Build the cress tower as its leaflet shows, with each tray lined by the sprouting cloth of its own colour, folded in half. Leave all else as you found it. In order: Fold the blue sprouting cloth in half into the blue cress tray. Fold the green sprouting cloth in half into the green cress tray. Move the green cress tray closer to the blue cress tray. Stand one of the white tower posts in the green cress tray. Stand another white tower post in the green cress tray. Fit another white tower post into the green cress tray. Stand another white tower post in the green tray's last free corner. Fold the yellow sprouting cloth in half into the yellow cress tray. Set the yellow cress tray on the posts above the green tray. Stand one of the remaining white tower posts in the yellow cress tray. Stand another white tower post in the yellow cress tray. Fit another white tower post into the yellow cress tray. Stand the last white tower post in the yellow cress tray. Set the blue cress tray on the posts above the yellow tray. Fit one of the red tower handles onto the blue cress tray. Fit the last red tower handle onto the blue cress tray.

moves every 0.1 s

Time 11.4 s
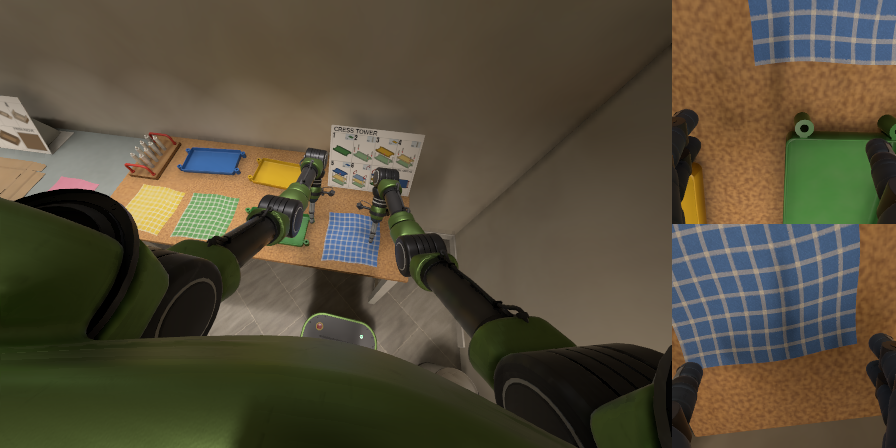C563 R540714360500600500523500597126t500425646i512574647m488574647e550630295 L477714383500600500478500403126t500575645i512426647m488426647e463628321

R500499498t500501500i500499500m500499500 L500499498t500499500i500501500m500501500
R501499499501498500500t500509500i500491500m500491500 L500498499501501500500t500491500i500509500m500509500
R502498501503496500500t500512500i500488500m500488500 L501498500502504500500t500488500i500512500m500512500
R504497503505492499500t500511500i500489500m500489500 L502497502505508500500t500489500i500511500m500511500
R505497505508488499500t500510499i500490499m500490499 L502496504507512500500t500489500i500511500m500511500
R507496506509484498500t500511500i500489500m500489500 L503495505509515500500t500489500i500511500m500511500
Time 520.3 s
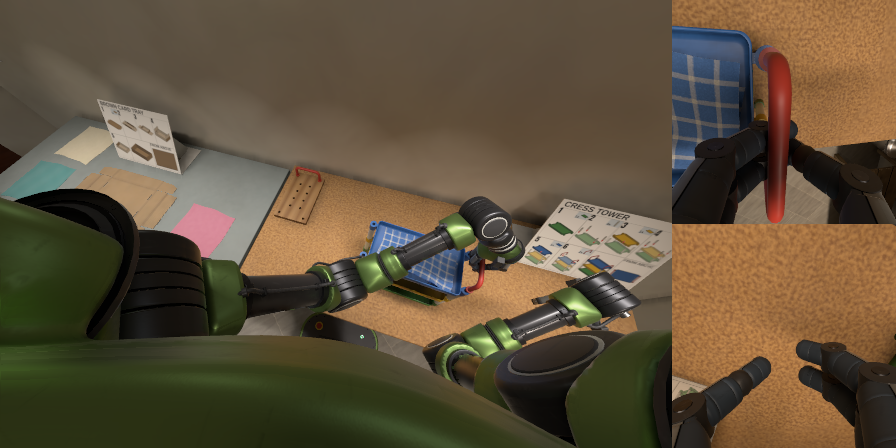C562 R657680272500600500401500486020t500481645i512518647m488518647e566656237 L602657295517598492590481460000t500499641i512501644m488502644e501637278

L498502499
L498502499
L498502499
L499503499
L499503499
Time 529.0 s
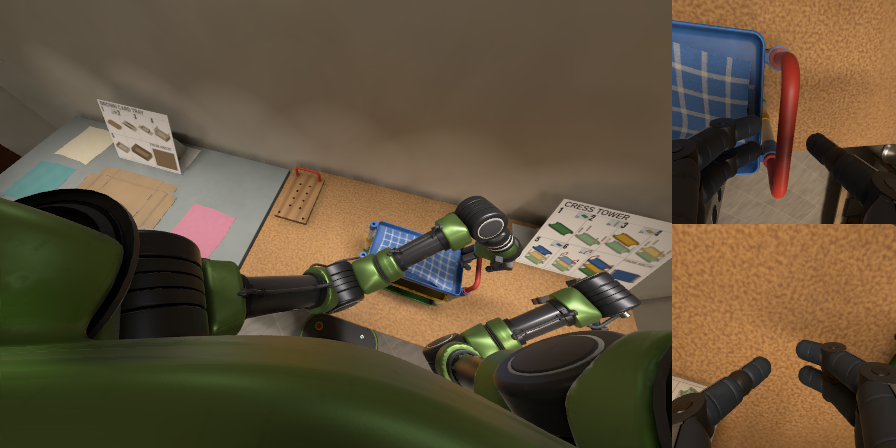C562 R657680272500600500401500486020t500481645i512518647m488518647e566656237 L600656296517598493591481464035t500526646i512474646m488475647e499638278

L498492500
L498488500
L499486499
L498487499
L498488499
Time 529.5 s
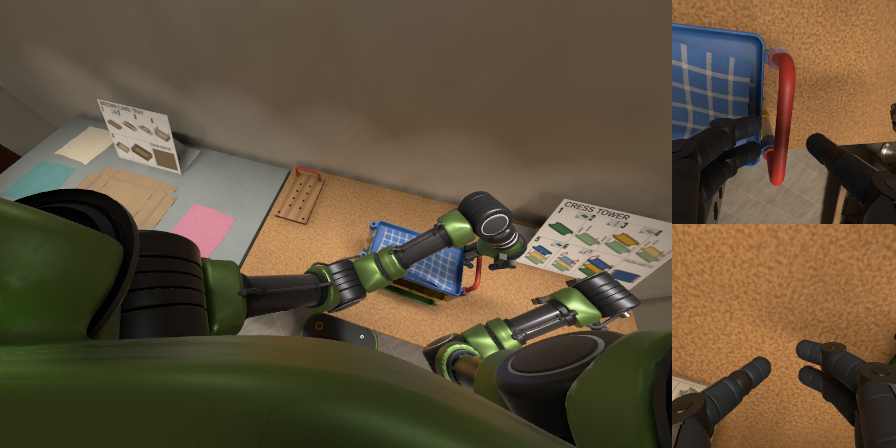C562 R657680272500600500401500486020t500481645i512518647m488518647e566656237 L600651296517598493591481464035t500526646i512474646m488475647e501637278

L496487500500499499500
L494486502
L491487504500497500500
L489490505500496500500
L491493504500496500500
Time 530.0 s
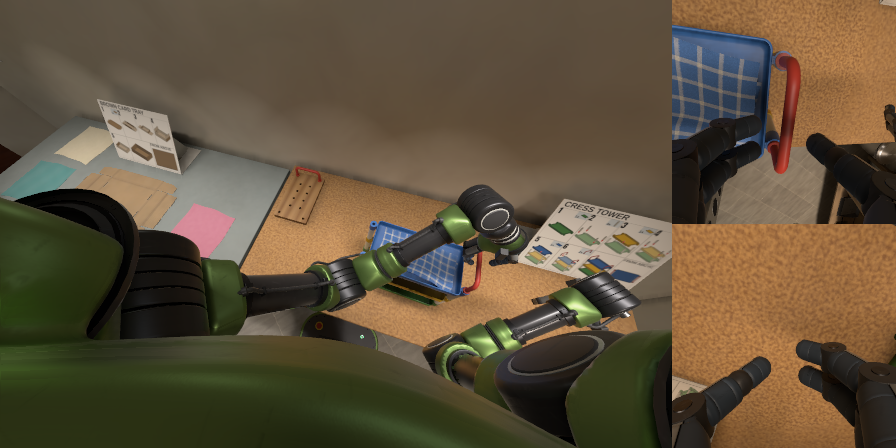C562 R657680272500600500401500486020t500481645i512518647m488518647e566656237 L598647297518598494593481467035t500526646i512474646m488475647e500637279

hold
hold
hold
hold
L489500506500495499500
L479501513500490499500
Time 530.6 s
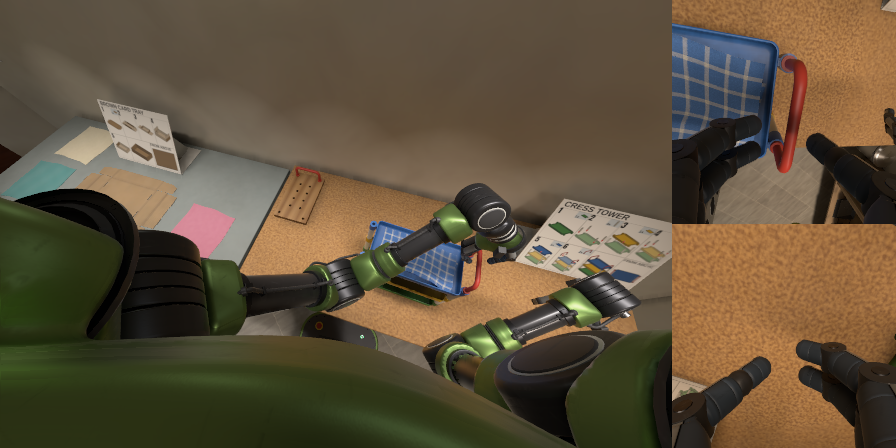C562 R657680272500600500401500486020t500481645i512518647m488518647e566656237 L596646299519598494594480471035t500527646i512474646m488475647e499638279

L467502522501485499500
L460503528501484499500
L454503533501484499500
L450504537500484499500
L446505540501484499500
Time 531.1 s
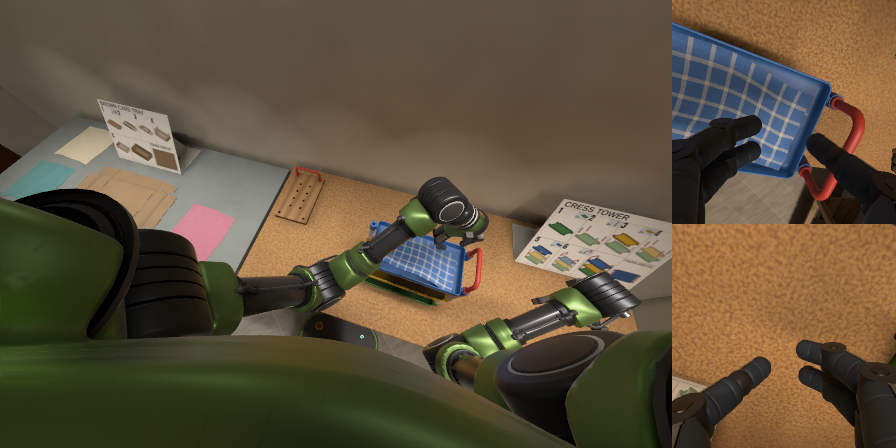C562 R657680272500600500401500486020t500481645i512518647m488518647e566656237 L580648311521598499597479492035t500527646i512474646m488475647e488644280

L444506542501484499500
L443506544501484500500
L443506544501484500500
L444506544500484500500
L446507542501484499500
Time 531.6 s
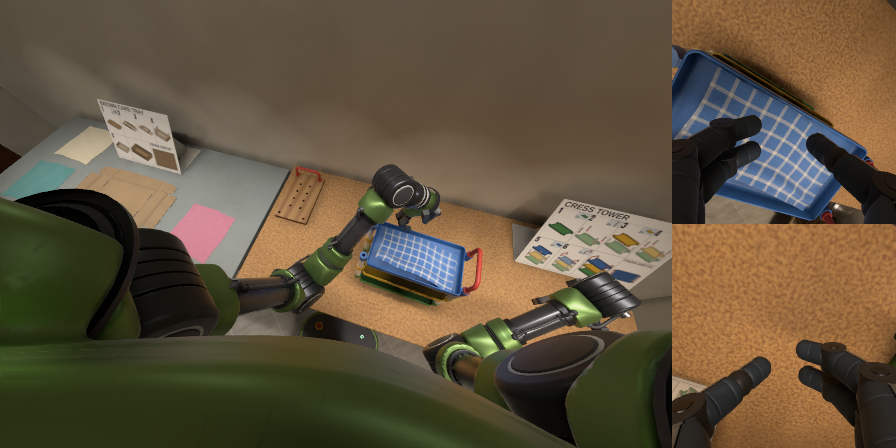C562 R657680272500600500401500486020t500481645i512518647m488518647e566656237 L558650330522597505597478514035t500527646i512474646m488475647e475650280

L450507541501484499500
L453507539501484499500
L454508539501484499500
L455508539501484499500
L455510539501485500500
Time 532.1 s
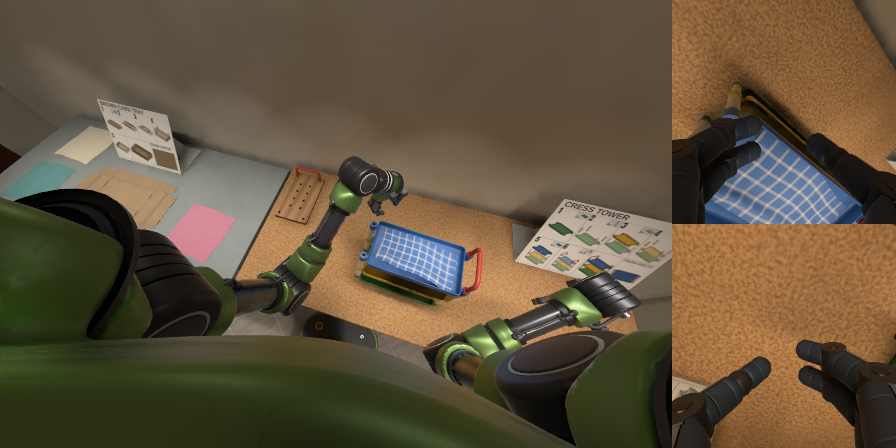C562 R658680272500600500401500486020t500481645i512518647m488518647e566656237 L540654347522597510591476534035t500527646i512474646m488475647e466652280

L456510539501485500500
L456511540501485500500
L456512540501484499500
L457513540501484499500
L457514540501484499500
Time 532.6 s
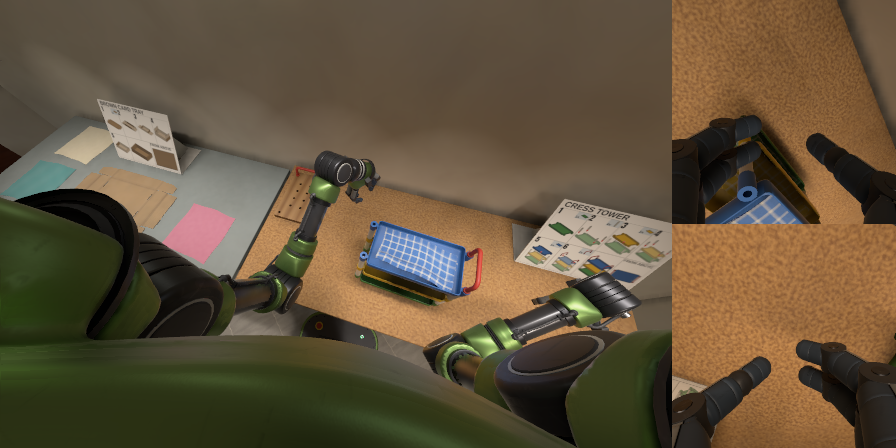C562 R658680272500600500401500486020t500481645i512518647m488518647e566656237 L523659363520597515581475553035t500527646i512474646m488475647e460653281

L458514540501485499500
L459515541501485499500
L460515541501485499500
L460516541501484500500
L461516540501484500500
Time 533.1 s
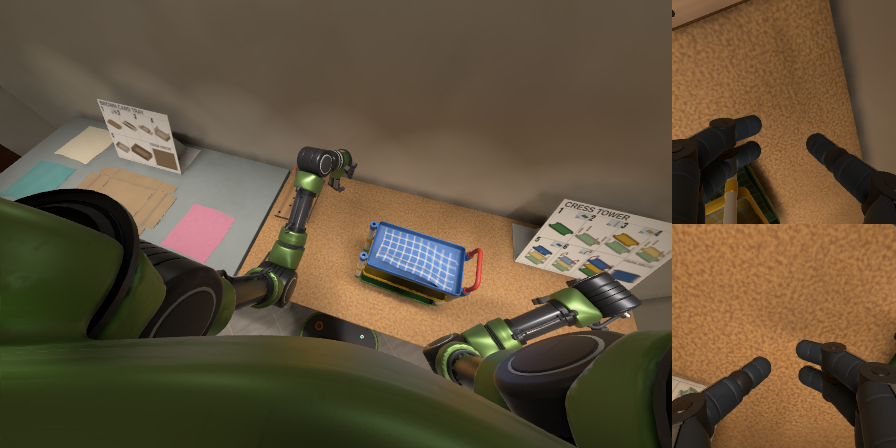C562 R658680272500600500401500486020t500481645i512518647m488518647e566656237 L507665381517596520568473569035t500527646i512474646m488475647e457653284

L462517539501485500500
L462517539501486499500
L462519541501488499500
L461521542501489499500
L461523544501490500500
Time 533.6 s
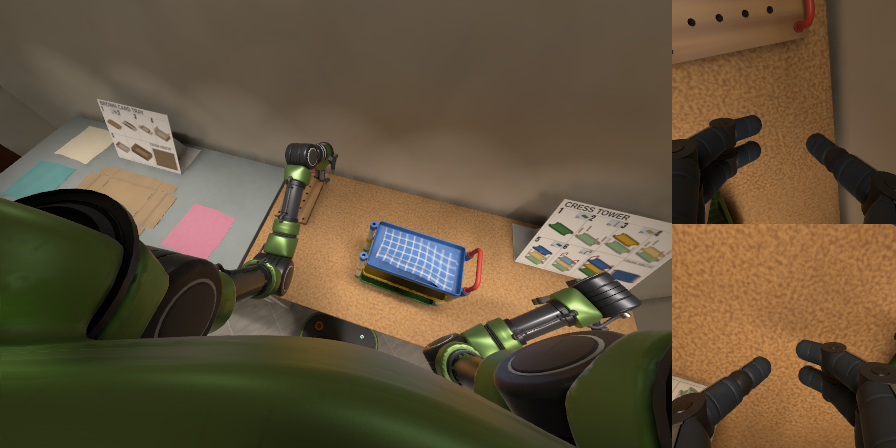C562 R658680272500600500401501486020t500481645i512518647m488518647e566656237 L492673398515596523554472580035t500527646i512474646m488475647e455651290

L461525545501490500500
L461526546501491500500
L462527545501491499500
L464528544501491499500
L467528541501490499500
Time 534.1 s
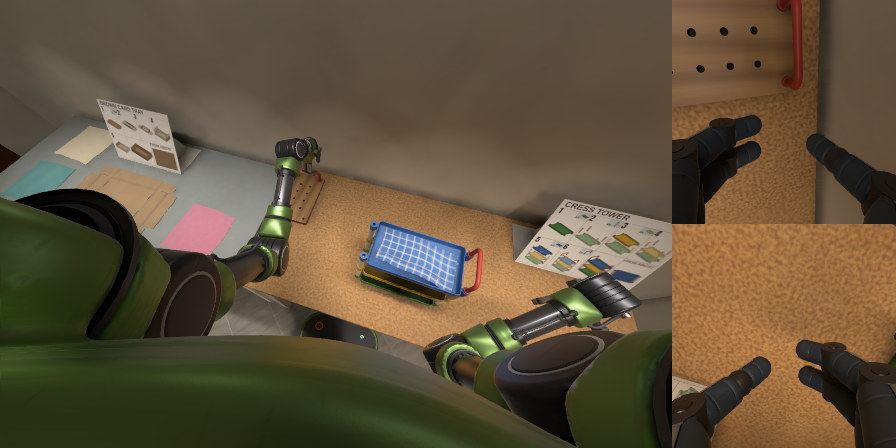C563 R658679272500600500401501486020t500481645i512518647m488518647e566656237 L477684417513596525543472586035t500527646i512474646m488475647e453646301

L470528538501490500500
L474527533501490500500
L478526528501491500500
L483524522501493500500
L487522517501495500500
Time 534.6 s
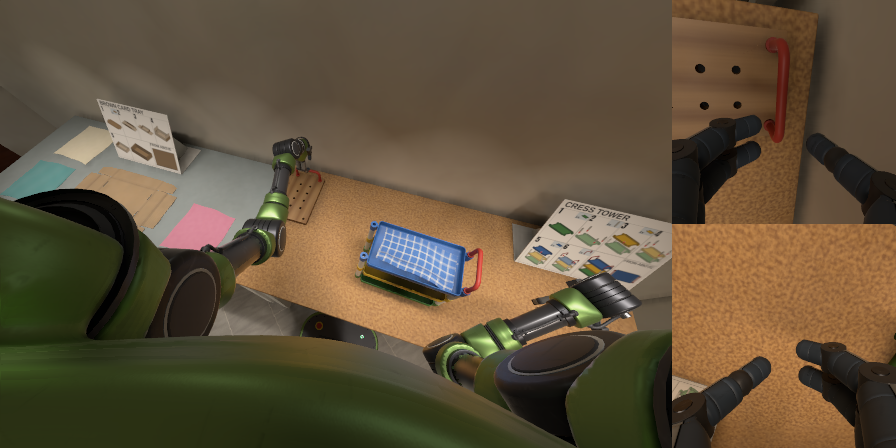C563 R658679272501600500401501486020t500481645i512518647m488518647e566656237 L468695430510596527532471590035t500527646i512474646m488475647e451640311

L491520513
L493518510
L495514507500499500500
L496511504
L497508502
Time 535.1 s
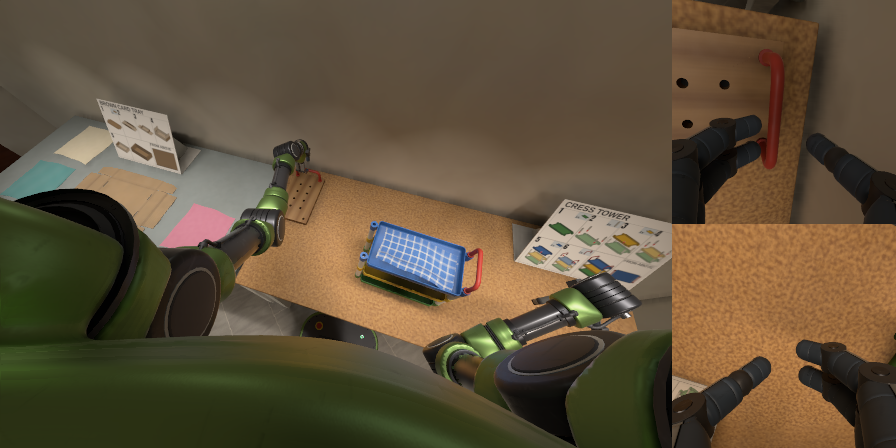C563 R658679272501600500401501486020t500481645i512518647m488518647e566656237 L466702433509596527530471591035t500527646i512474646m488475647e451636317

L498506500
L499503500
hold
hold
L500499499
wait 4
L500499499
hold
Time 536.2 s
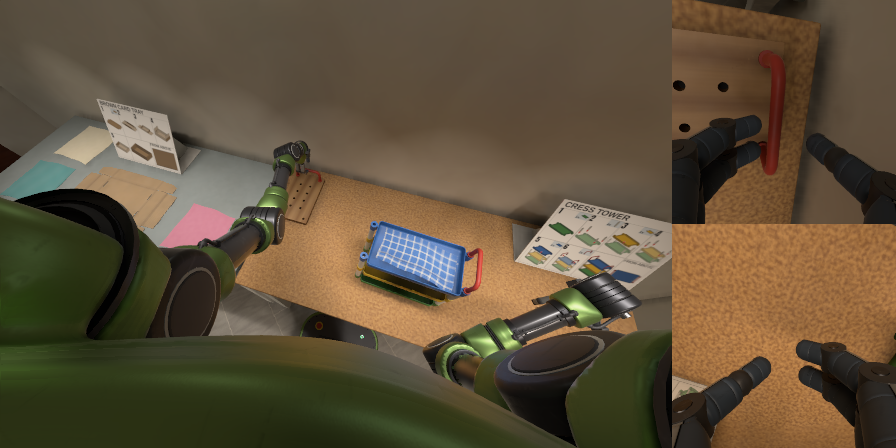C563 R658679272501600500401501486020t500481645i512518647m488518647e566656237 L466704434509596528530471591035t500527646i512474646m488475647e451635318

hold
L500501498
L500503498
L500506498
L500508499
L500510499
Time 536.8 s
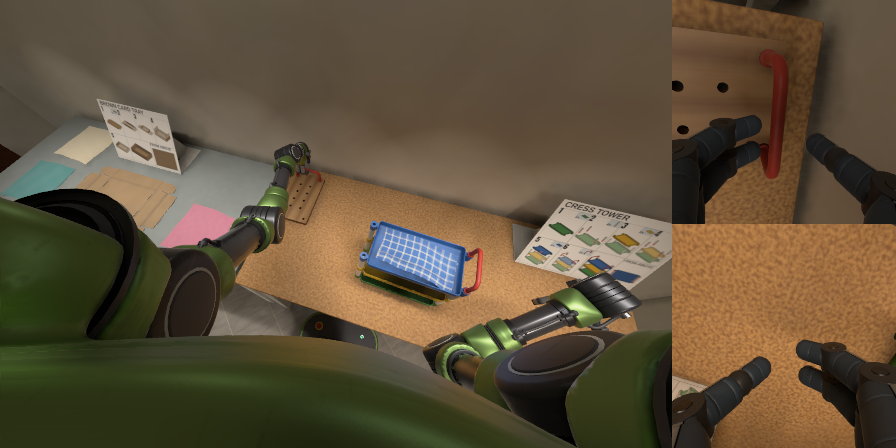C563 R658679272501600500401501486020t500481645i512518647m488518647e566656237 L466705434509596528530471591035t500527646i512474646m488475647e451634319

L501511499
L500511499
L500510499
L500508499
L500507498
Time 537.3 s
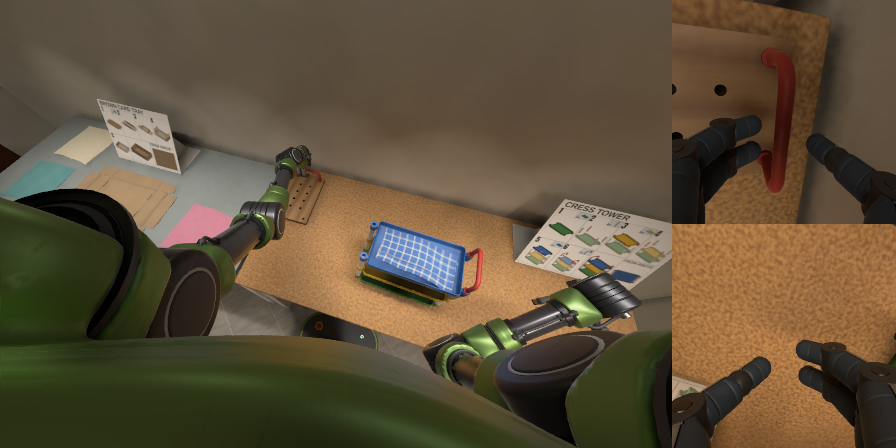C563 R658679272501600500401501486020t500481645i512518647m488518647e566656237 L466710434509596528530471591035t500527646i512474646m488475647e451633321

hold
hold
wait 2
Lt500495500i500505500m500505500
hold
Lt500495500m500505500
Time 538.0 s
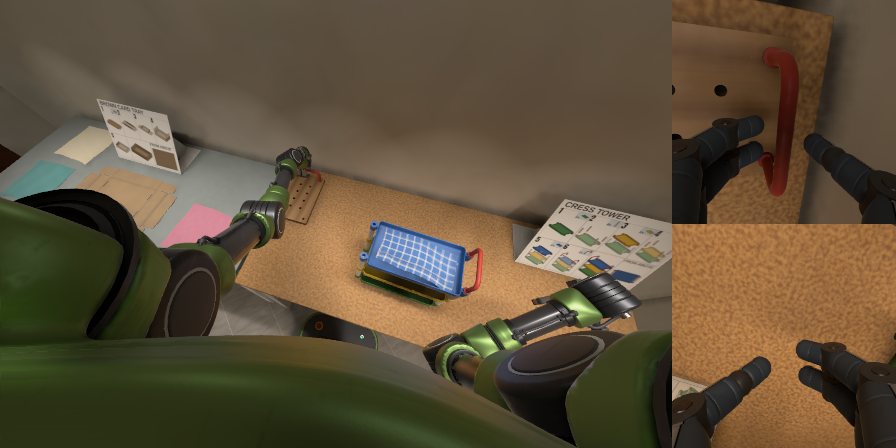C563 R658679272501600500401501486020t500481645i512518647m488518647e566656237 L466711434509596528530471591029t500523646i512477646m488478647e451632321

Lt500495500i500505500m500505500
Lt500495500i500505500m500505500
Lt500495500m500505500
Lt500495500i500505500m500505500
Lt500495500i500505500m500505500
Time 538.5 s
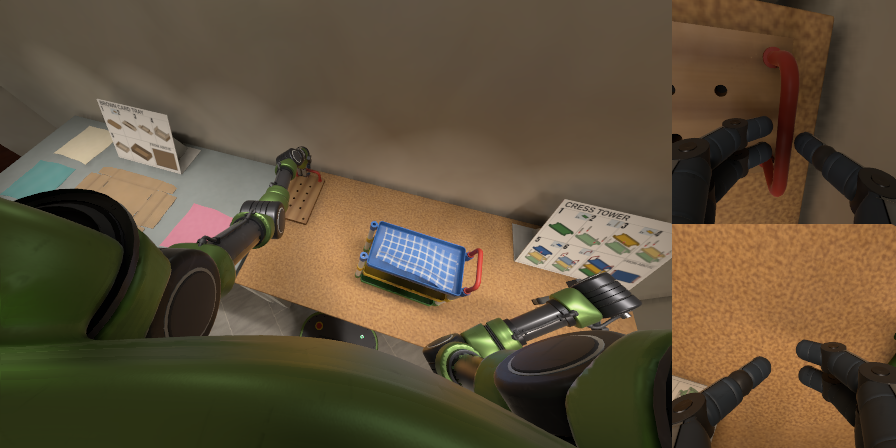C563 R658679272501600500401501486020t500481645i512518647m488518647e566656237 L466711434509596528530471591017t500517646i512483646m488484647e451632321

Lt500495500m500505500
Lt500495500i500505500m500506500
Lt500499499i500501500m500501499
Lt500494498i500504499m500505498
Lt500489495i500507497m500508496
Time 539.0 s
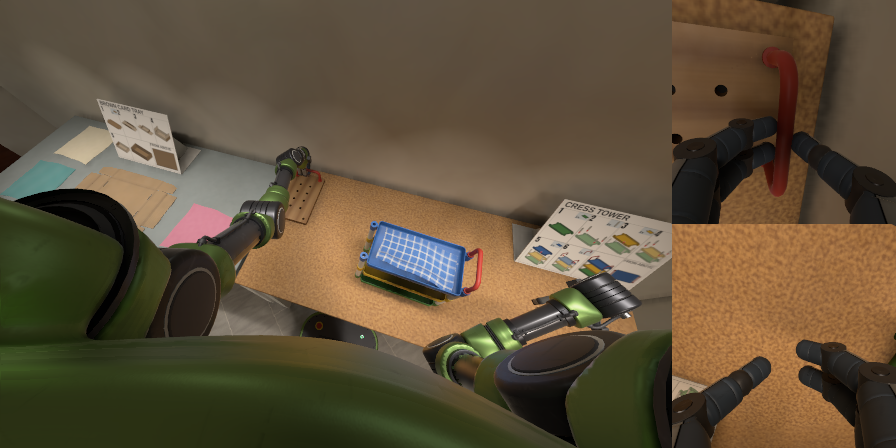C563 R658679272501600500401501486020t500481645i512518647m488518647e566656237 L466711434509596528530471591010t500514646i512487647m488487647e451632321

Lt500486494i500510496m500511496
hold
Li500510496
Lm500511496
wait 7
L500496499
L500494499
L500492499
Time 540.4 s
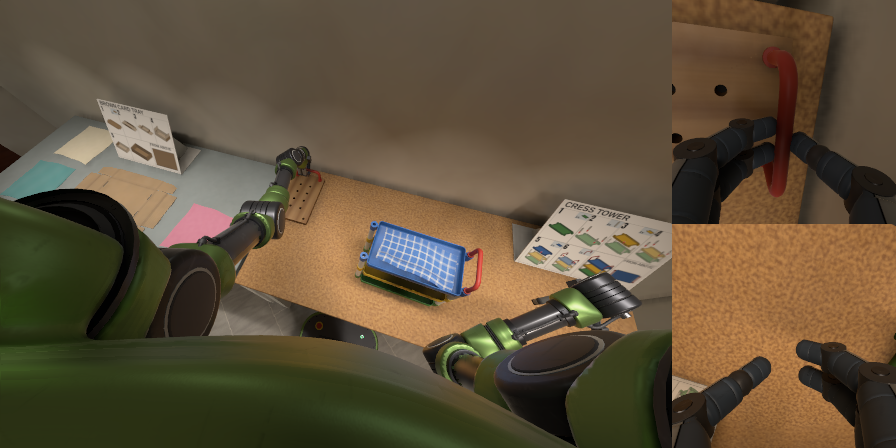C563 R658679272501600500401501486020t500481645i512518647m488518647e566656237 L467711434509596528530471591008t500512645i512487646m488487647e451632321

L499491499
L499491499
L499491499
L500491499
L500491499
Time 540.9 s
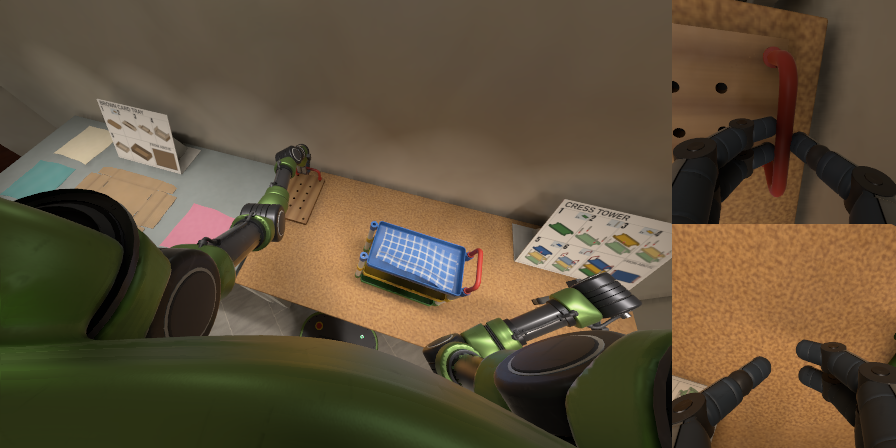C563 R658679272501600500401501486020t500481645i512518647m488518647e566656237 L466708434509596528530471591008t500512645i512487646m488487647e451634320

L500490499
L499490498
L499491498
L499495498
hold
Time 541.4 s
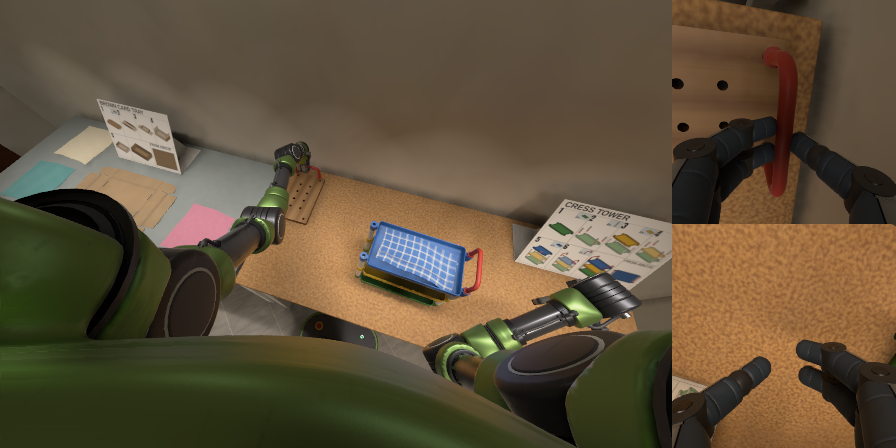C563 R658679272501600500401501486020t500481645i512518647m488518647e566656237 L466705434509596528530471591008t500512645i512487646m488487647e451635318

hold
L500492498500501500500
L500485497
L501477495500502500500
L502472494
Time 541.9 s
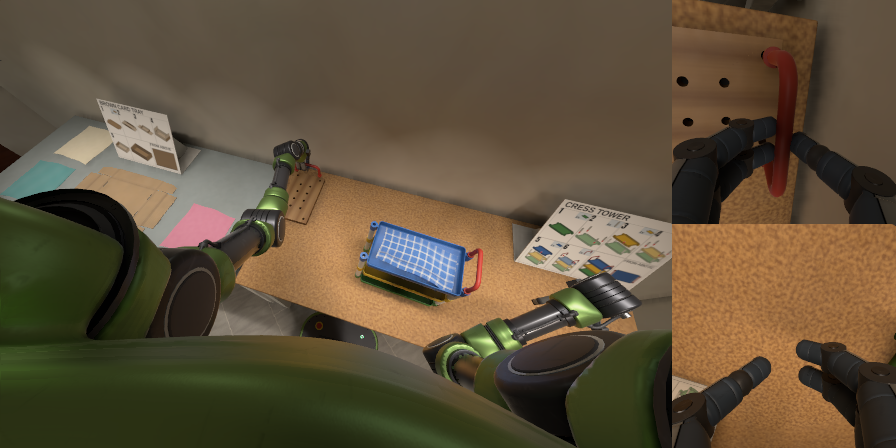C563 R660677276501600500401501483020t500481645i512518647m488518647e569653238 L465697432509596528529471591008t500512645i512487646m488487647e452633315

L503468491500502500500
L504467489500502500500
L504466488500503500500
L505467486500505500500
L506467484500508500500
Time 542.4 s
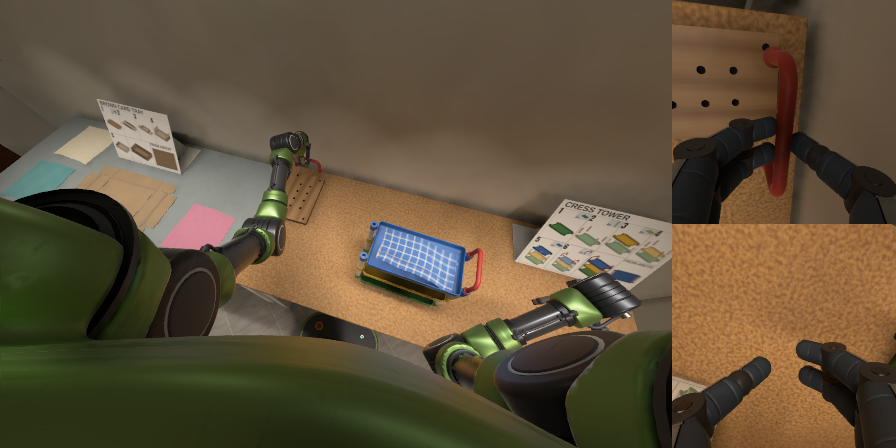C563 R658679272500600500401501486020t500481645i512518647m488518647e566656237 L469687429510596527535471589008t500512645i512487646m488487647e451640312

L508468480500512500500
L510469474500514500500
L512469470500515500500
L514470464500516500500
L516470460500516500500
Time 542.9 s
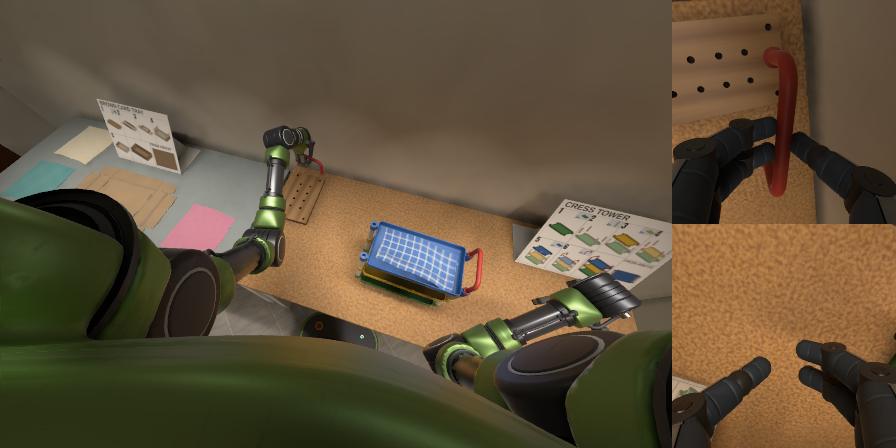C563 R658679272501600500401501486020t500481645i512518647m488518647e566656237 L473675418515596525552471580008t500512645i512487646m488487647e450643306

L517471456500516500500
L518472454499515500500
L519473453499515500500
L521475452499516500500
L521476451499516500500
